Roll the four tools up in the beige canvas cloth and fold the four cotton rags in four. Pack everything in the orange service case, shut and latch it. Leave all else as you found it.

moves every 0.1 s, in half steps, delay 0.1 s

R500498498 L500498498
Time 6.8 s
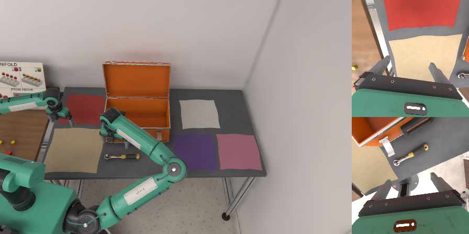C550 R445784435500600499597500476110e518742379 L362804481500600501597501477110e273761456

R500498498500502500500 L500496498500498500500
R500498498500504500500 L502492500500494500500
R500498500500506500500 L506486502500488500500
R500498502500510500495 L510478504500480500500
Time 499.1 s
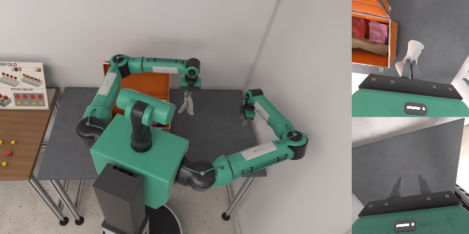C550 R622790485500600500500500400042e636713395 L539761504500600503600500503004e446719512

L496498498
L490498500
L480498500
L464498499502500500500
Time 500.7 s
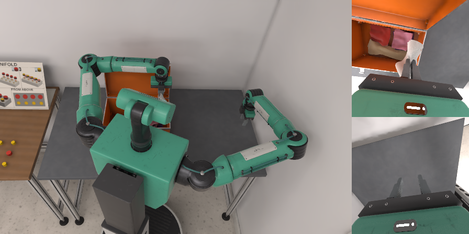C550 R622790485500600500500500400042e636713395 L499763506501600505600499503004e406722512

L434516502
L434518504
R498498498 L432518502
L434516502
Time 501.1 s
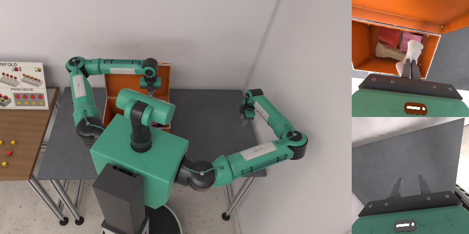C550 R622790485500600500500500400042e636713395 L484767507501600505600499503004e391725508

L436518503
L436518503
L436518503e443506467
L442520501e451506469
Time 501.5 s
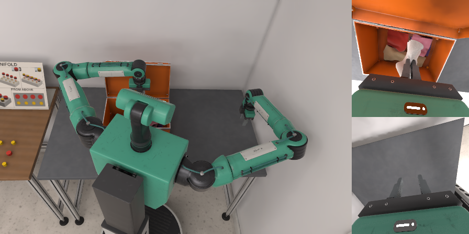C550 R622790485500600500500500400042e636713395 L470771508501600505600499503004e377728501

L448524501e455510469
L454528501
L460530501
L466532501
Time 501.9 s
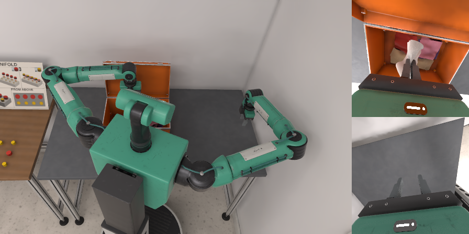C550 R622790485500600500500500400042e636713395 L458777509501600505600499503004e366730493

L468534501
L474534499
L482534500
L490534500
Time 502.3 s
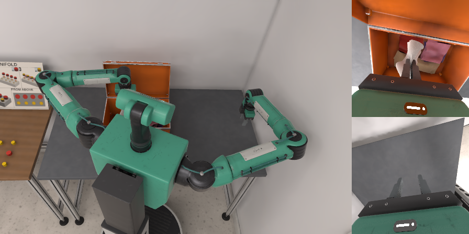C550 R622790485500600500500500400042e636713395 L452784509500600505600499503004e360733488

L498532498
L506530498
L512526498
L520522498500500502500
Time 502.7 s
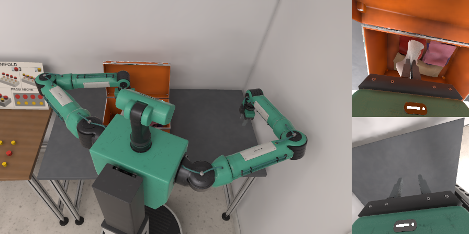C550 R622790485500600500500500400042e636713395 L451792510500600505600500503004e359735488

L528518499
L534514499500500502500
L536510499e537502529
L536510499502500502500e539502529
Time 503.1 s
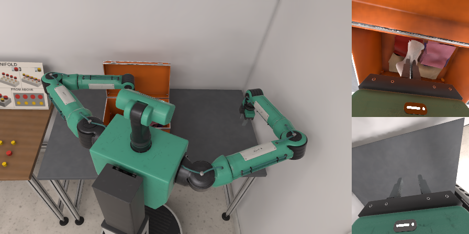C550 R622790485500600500500500400042e636713395 L457797510499600505600501503004e365737493

L536510499e543502529
L536510499500500502500e541510527
L536508501e543508525
L534510501e538508521
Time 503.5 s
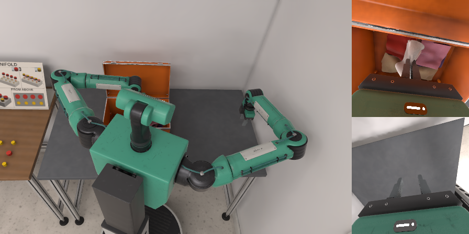C550 R622790485500600500500500400042e636713395 L465799510497600505600503503004e374738499

L532512499
L532514499
L532514501
L532514501
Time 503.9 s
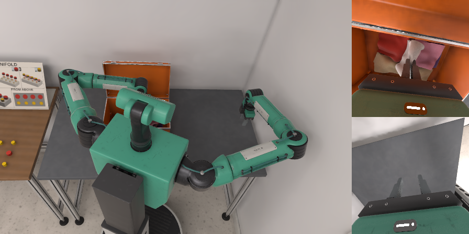C550 R622790485500600500500500400042e636712395 L473802510497600505600503503004e381740503

L530514501
L528516501
L526516501
L526518499
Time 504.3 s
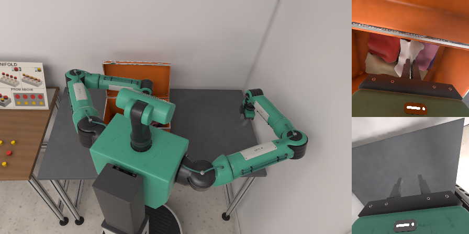C550 R622790485500600500500500400042e636712395 L480806511497600505600503503004e388743506

L524518499
L524518499500500498500
L522518501
L520518500500500498500
